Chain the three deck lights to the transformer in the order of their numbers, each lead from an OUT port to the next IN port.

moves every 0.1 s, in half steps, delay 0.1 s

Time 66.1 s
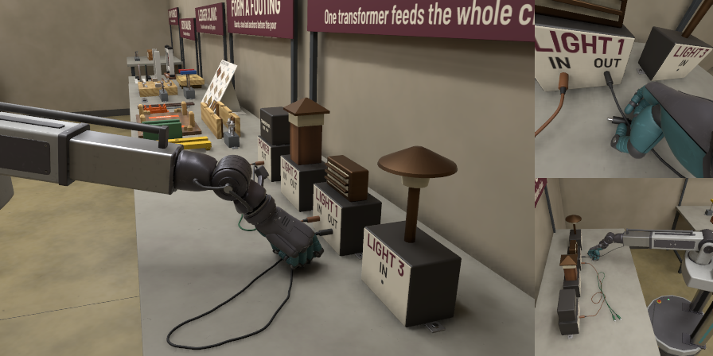C519 R513612457506593537591510460006t518530604i518565604m506536587r491532579l482532570e459560448

Rt500504500
R500504500t500502500i500496500
Rt500502500i500496500
Rt500500499i500500501
Rt501505497i501495498m500500498r500499497l501500499
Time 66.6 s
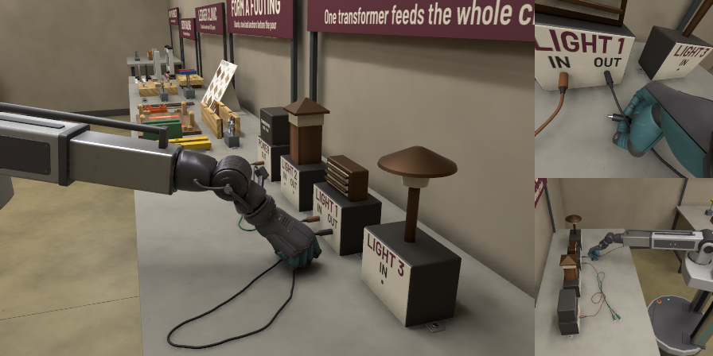C519 R513612457506593537591510460000t517534605i519559604m506536587r491532579l482532570e459560448

Rt501512493i502489494m500498496r501499496l501499496
Rt502516490i503485490m500498496
Rt502514492i503487492m500498496r500499496l502499496
R501494498t501510495i502492496m500498496r500499496l502500496
R501488498t500509496i501494498m501499496r500499496l501500496
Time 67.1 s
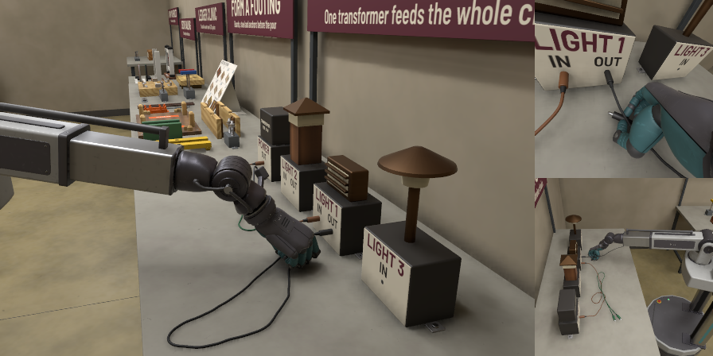C519 R513612457505593537591511460000t518536604i519556602m506534582r492530574l483531565e459560448

R501480498m501499496r500499496l501499496
R501474498m500499496r500499496l500499496
R500462500500502500500m500499496r500499496l500500496
R496452507500504500500i501493496m500499496r500499496
R488450529500510500500m500499496r500499496l500500498
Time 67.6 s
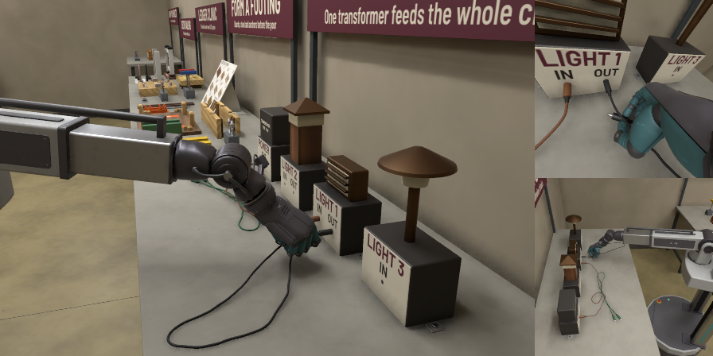C519 R513605457506593537590511459000t517536605i519557603m507532576r492529569l483531559e459555448

R479456553500518497500m500500496r500500496
R471476578498526496500t502510494i502492496
R466494594497532497500t502511492i502491494m500501498r500500497l501501500
R462506601498534499500t502513491i502489493m500501498r500500497
R461506603500534497500t502515491i502488492
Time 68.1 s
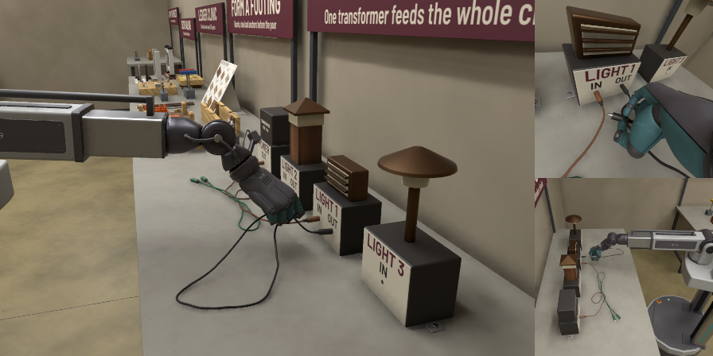C519 R505598478516593532578508437000t518536605i520557603m507532570r492528565l483531557e449548473

R461506603498534496500t502516489i502487491
R462506601497534497500t502517488i503486490
R462506599498534499500l500500501
R464506600498534499500
R464506600497534500500i503486491
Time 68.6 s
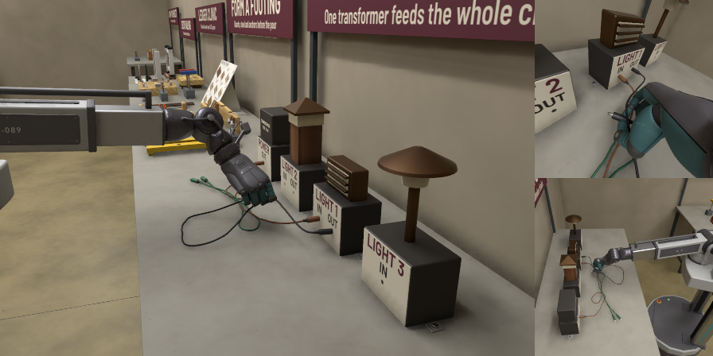C519 R496600502527593524557504418000t518536605i519556602m507533570r492528564l483531556e442550499

R464508600497534500500
R463508597497532500500
R468508591497530500500
R488508576497524500500
R507510560499518502500
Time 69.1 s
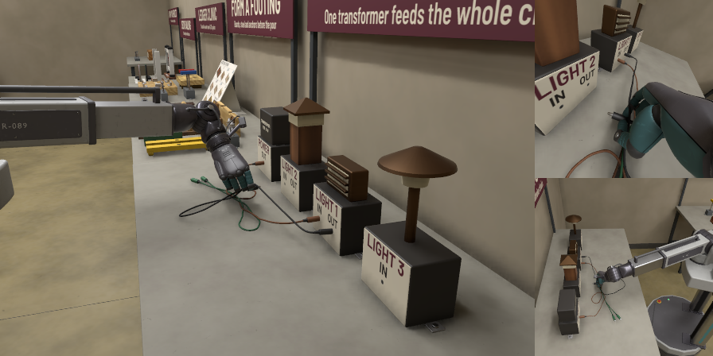C519 R487601528534594511530500405000t518536605i519556603m507533570r492528564l483531556e438553531

R522508536502510501500
R529504519
R525502505
hold
R504500498
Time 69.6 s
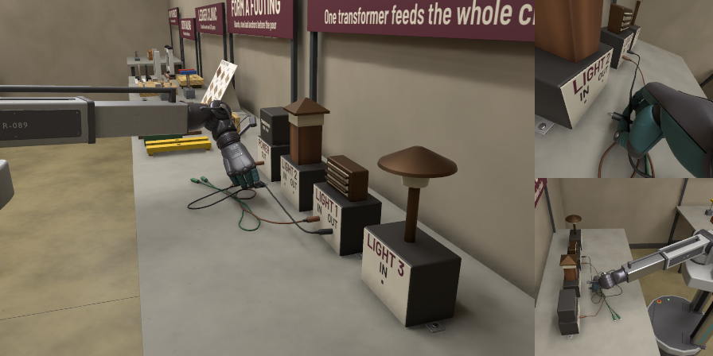C519 R492603535534594509524501403000t518536605i519556603m507533570r492528564l483531556e446554542

hold
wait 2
R508500499498500499500
R514500502
R520502501500502497500
R520500501t501513491i502489493l501500500
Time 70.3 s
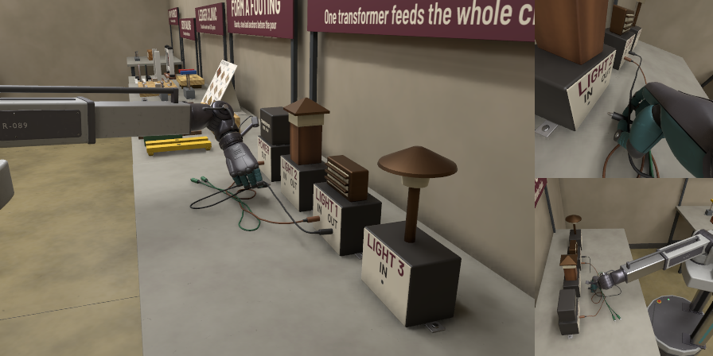C519 R495603535535593508524500403000t518536605i519556603m507533570r492528564l483531556e448555543

R520500501t501509495i501493497m500500499
R518500500500500497500
R517500501
R517500501t501509494l500500501
R517500501
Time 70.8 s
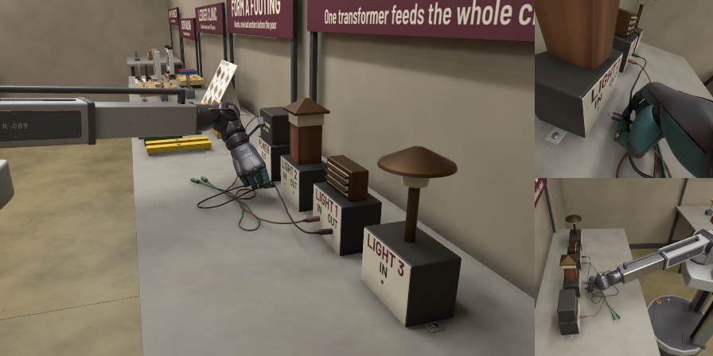C519 R500603536536593508523499403000t517536605i519557604m507533570r492528564l483531556e452555544

R517500501
R514500502
R512498502
R510498501
R510500501
